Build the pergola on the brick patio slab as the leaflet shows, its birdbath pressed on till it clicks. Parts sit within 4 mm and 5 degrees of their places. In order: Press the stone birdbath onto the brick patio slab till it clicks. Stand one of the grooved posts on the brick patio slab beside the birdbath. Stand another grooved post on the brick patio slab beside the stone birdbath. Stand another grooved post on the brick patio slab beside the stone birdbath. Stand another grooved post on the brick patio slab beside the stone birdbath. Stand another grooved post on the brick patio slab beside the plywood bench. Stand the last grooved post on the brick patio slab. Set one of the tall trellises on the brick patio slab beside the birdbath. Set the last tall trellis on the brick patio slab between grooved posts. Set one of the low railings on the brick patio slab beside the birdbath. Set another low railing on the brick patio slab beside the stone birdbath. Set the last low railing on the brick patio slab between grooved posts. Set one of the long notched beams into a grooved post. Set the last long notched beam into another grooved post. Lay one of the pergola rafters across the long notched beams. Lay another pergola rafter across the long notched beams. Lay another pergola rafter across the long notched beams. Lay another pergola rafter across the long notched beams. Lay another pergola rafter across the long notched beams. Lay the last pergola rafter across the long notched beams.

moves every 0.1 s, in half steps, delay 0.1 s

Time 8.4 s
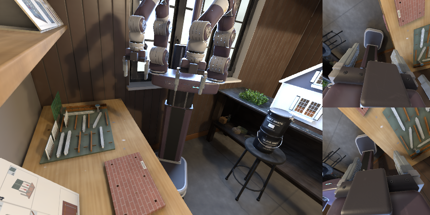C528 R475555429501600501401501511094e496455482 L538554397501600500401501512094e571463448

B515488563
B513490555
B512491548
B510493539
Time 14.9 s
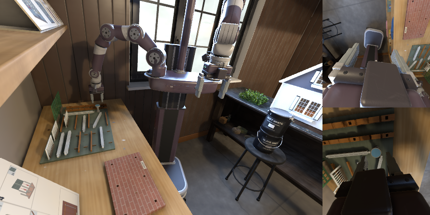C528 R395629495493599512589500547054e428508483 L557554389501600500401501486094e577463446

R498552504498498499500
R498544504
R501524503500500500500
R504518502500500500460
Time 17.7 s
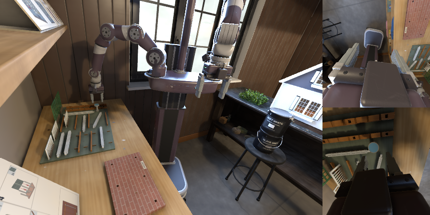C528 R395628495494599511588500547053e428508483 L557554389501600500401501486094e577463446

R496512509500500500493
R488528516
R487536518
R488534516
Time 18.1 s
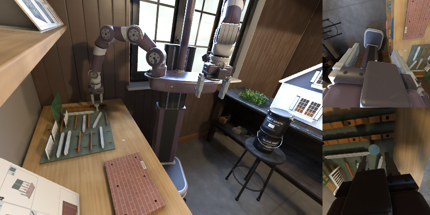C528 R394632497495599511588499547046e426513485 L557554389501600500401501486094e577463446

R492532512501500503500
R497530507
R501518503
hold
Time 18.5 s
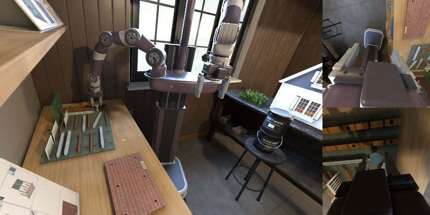C528 R392639499494599511588500547046e425519486 L557554389501600500401501486094e577463446

hold
R501498498500500500460
R501498498500500500460
R502498501500500500462
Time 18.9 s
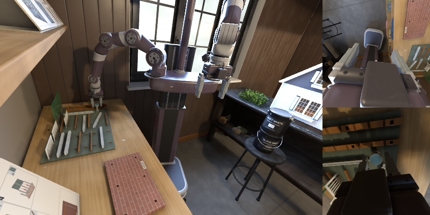C528 R392640499494599511588500547038e425519486 L557554389501600500401501486094e577463446

hold
hold
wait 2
R503474499
R505450494500498500500
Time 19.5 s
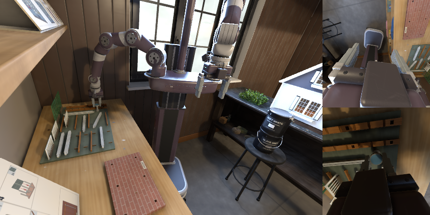C528 R392639499494599511588500547034e425518486 L557554389501600500401501486094e577463446

R519452469500492500500
R537472440500484500500
R551486415500476500500
R559492402500472500500
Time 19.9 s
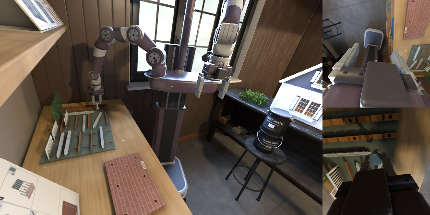C528 R397631491493599511584500554034e429509479 L557554390501600500401501486094e577463446

R563494397500472500500
R564494395498472499500
R564494395498472499500
R563496397498472499500
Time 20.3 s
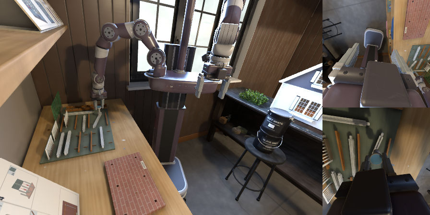C528 R409630470490599510572500570034e439506464 L557554389501600500401501486094e577463446

R563496397498472499500
R563496397498470499500
R562496395498470499500
R563496397498472499500
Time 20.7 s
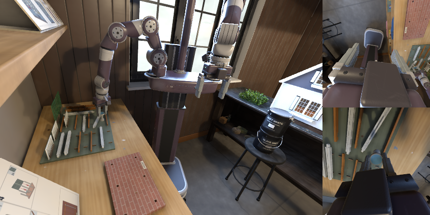C528 R422629449488599508556500583034e450506450 L557554389501600500401501486094e577463446

R564496395498472499500
R565494398496470498500
R565494398496470498500
R563496397496472498500e533494429 Le501500498
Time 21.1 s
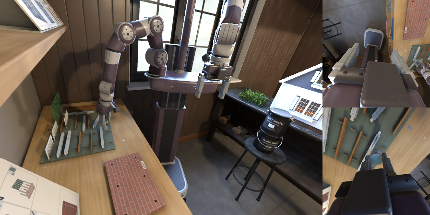C528 R433628430487599506540500592034e458505440 L557554389501600500401501486094e577463446

R564496395499472497500e534496428
R565494398499472497500e537498429 Le500500500
R565494398498470499500e541498435
R565494398498470499500
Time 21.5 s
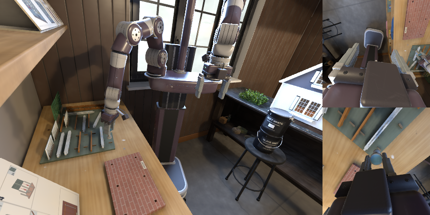C528 R445628409486599504521499598034e467505426 L557554389501600500401501486094e577463446

R565494398498472499500
R565494398499472497500
R564494400497470496500
R565492398496470498500
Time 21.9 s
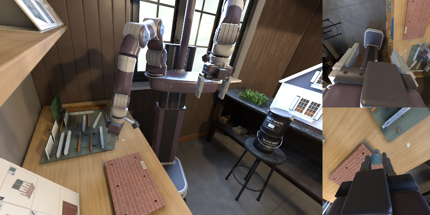C528 R458627388485599501501499600034e476506414 L557554389501600500401501486094e577463446

R564492400498472499500
R565492398498472499500
R565492398498470499500
R564492400498470499500
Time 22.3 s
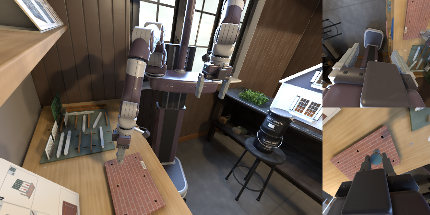C528 R471626367486599498480499598034e485509405 L557554389501600500401501486094e577463446

R564492400498472499500
R562492405498474499500
R553494419498476499500
R540494439498482499500
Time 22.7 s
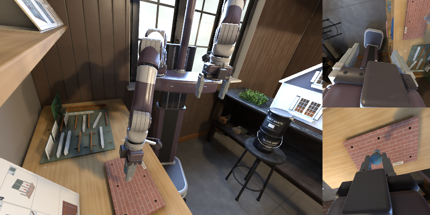C528 R483625346487599495461499592034e494517398 L557554389501600500401501486094e577462446

R522496468498490499500
hold
hold
hold
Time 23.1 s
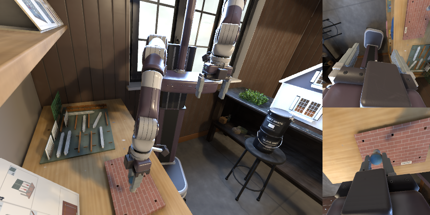C528 R489625338487599494453500588034e496522395 L557554389501600500401501486094e577462446

hold
hold
R507518510
R511538518498500499500
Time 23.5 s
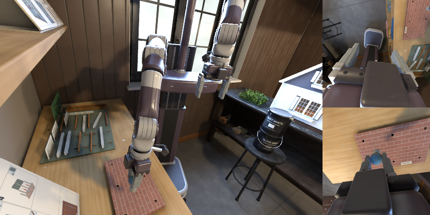C528 R488625338487599494453500588034e496522395 L557554389501600500401501486094e577462446

R514548522499500497500
R513544519
R508536515
R505524509
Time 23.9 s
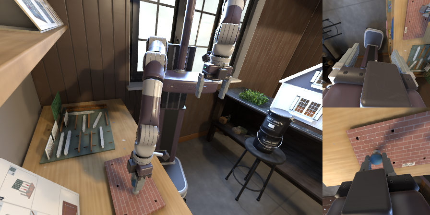C528 R491636342489599494453500588034e497529395 L557554389501600500401501486094e577462446

R503512504
hold
hold
R500506500
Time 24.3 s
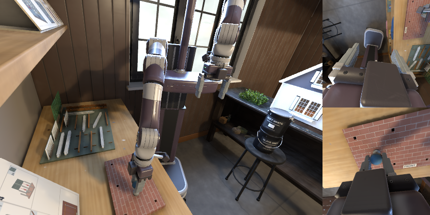C528 R491637342489599494453500588034e497530395 L557554389501600500401501486094e577462446

R500512500
R500518500
R500522500
R500524500
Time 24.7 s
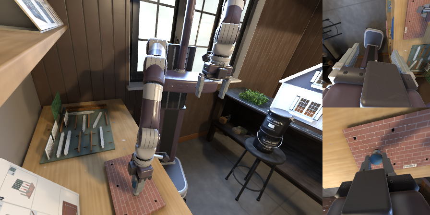C528 R491638343488599494453500588034e497532395 L558554390501600500401501486094e577463446

R500522500
R500516500
R500508500
R500500500
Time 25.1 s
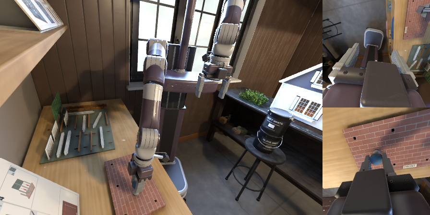C528 R491638343488599493453500588034e497531395 L558554390501600500401501486094e577463446

R500494500
R502492501
hold
hold
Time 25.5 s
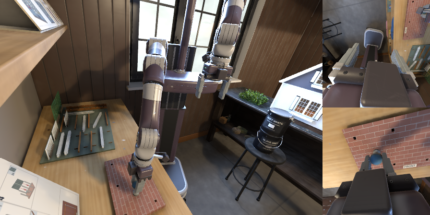C528 R491638343489599494453500588034e497530395 L557554389501600500401501486094e577463446

hold
R502494501
R502496501498500499516
hold
hold
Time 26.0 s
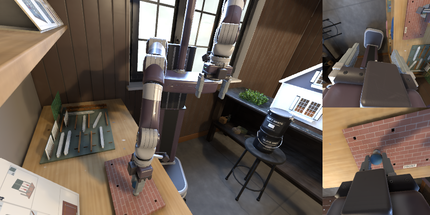C528 R491638343489599493453501588034e497530395 L557554389501600500401501486094e577462446

R500500504
R500496504
R500474504
R498452508500502500496
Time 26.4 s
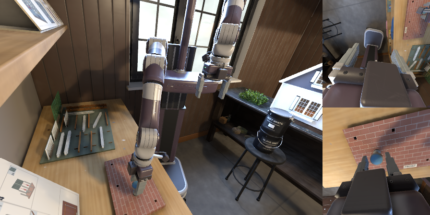C528 R491637342489599493453501588050e497530395 L557554389501600500401501486094e577462446

R483452532503512493500
R467464557505526485494
R450476578506536478500
R443484588507542477494
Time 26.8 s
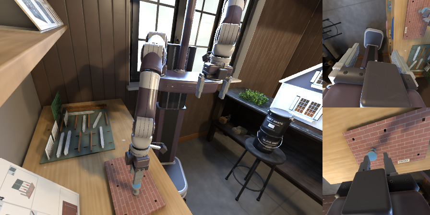C528 R488629348493600495461502592040e493519397 L558554389501600500401501486094e577462446

R441490594507544475500
R441490594506544474496
R441490594504544473500
R441492594501544474500
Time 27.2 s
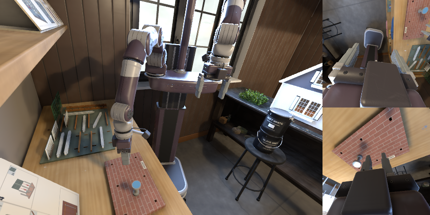C528 R474626368512599497495503600030e476508407 L557554389501600500401501486094e577463446

R440494591499544473500
R439496588497544474500
R439498588494544475500
R439498588493544477500
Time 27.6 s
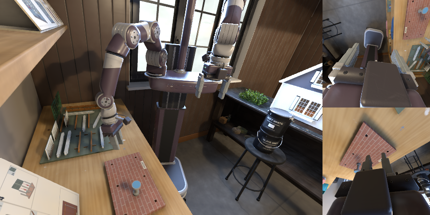C528 R463625384527596491524503597030e463507416 L557554389501600500401501486094e577463446

R437498588491544476500
R438500586490544478500
R438502586488544479500
R436506585487544481500
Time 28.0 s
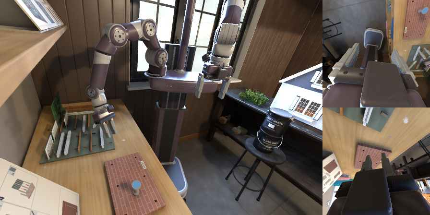C528 R448625404538588471557502582030e445509438 L557554389501600500401501486094e577463446

R433508586483544483500
R435510587483544485500
R437510583483542485500
R439510579483540485500
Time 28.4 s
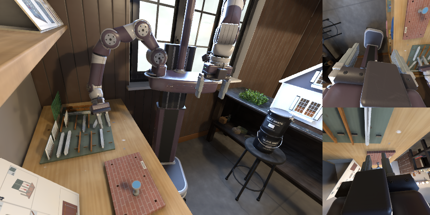C528 R434626421535578449581502559030e435517459 L557554389501600500401501486094e577463446

R451508563486532487500
R465504547491524491500
R484502525495512496500
hold
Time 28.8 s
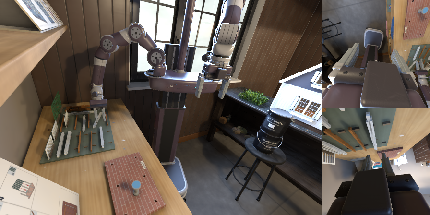C528 R425628431530570435591500542030e432522470 L557554390501600500401501486094e577463446

hold
R503500499502500501500
hold
R502498501
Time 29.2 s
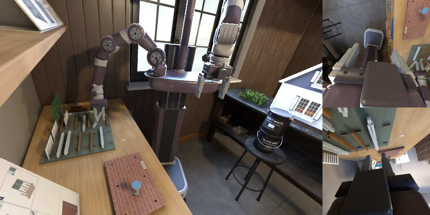C528 R424628432529570434592500540030e431523471 L557554389501600500401501486094e577463446

R503500499500500500493
R509516485
R514534469
R520550457
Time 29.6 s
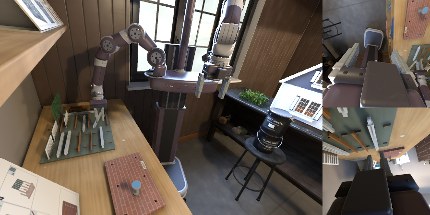C528 R425629431529570435592499540023e431524470 L557554389501600500401501486094e577463446

R523556451502502501500
R521550455
R517540464
R515532472
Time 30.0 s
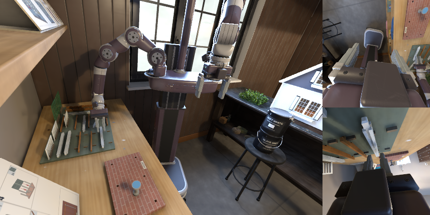C528 R429640422529570435592499540023e432533463 L557554389501600500401501486094e577463446

R514526475
R508514484
R503504495499500502500
hold
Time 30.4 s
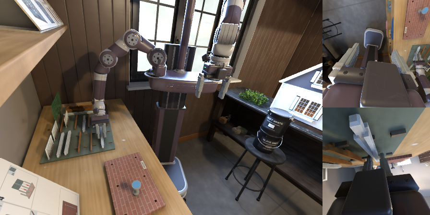C528 R431646416529571435592499540023e433539458 L557554389501600500401501486094e577463446

R501498503499500502477
hold
hold
hold
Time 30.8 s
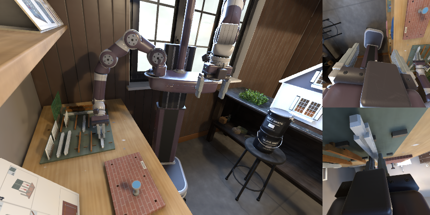C528 R431646417528571435592500540013e433539458 L557554389501600500401501486094e577463446

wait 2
R502472501
R504450500
R515442487506492505500
R524444472513482510500
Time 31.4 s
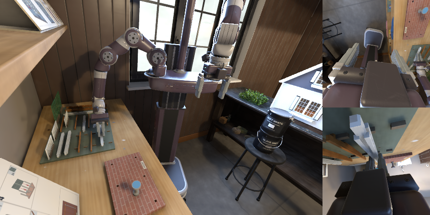C528 R431640416528571436592500540013e434530457 L557554389501600500401501486094e577463446

R537440453521472516500
R546436440526464521500
R550434435528460524500
R551432433530458525500
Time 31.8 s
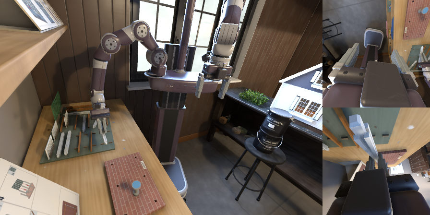C528 R437630408529582451583504555013e440516446 L557554389501600500401501486094e577463446

R553430434530458525500
R550432435530458525500
R550442431529458529500
R553456423526458534500
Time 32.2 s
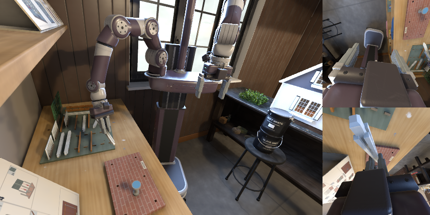C528 R448615393521596481559503580013e458495424 L557554389501600500401501486094e577463446

R555472415521458536500
R555484411515460538500
R553492410513460539500
R554496408510460540500
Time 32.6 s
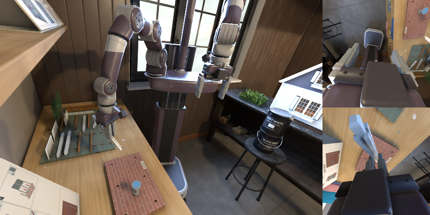C528 R458610378502600497535502594013e471492412 L557554389501600500401501486094e577463446

R552502407507460541500
R552508407503460541500
R549520408498460541500
R549530408495458540500
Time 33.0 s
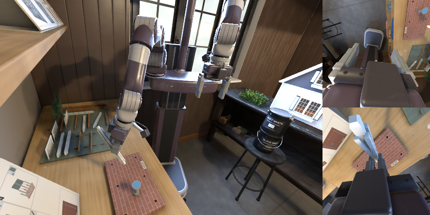C528 R468611358474597500506501600013e489501401 L557554389501600500401501486094e577463446

R549538408492458540500
R549540410489460539500
R547542414489460539500
R544538419489462537500
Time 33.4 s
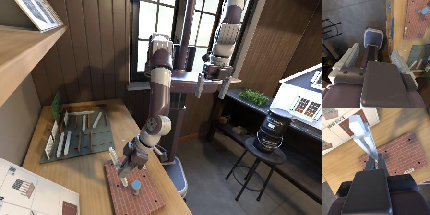C528 R479619338450586486476502597013e504519395 L557554389501600500401501486094e577462446

R537530435490468531500
R526522455493476521500
R513510477497486512500
hold
